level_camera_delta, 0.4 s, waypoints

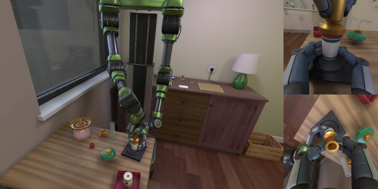R -2 534 632, -7 100 -4, -81 -8 -58, 21, tips 0 -19 144, 12 19 146, -12 19 146. L -4 620 634, -32 13 -94, -95 2 32, 33, tips 0 24 144, 12 -26 146, -12 -26 146. Base. Camera 1420, 2 41 91, 100 -6 0

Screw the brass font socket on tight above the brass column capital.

R499500497499605499485t500535481i500472487m500472487 L501509501503500500485t500478492i500519494m500517495 B500500500
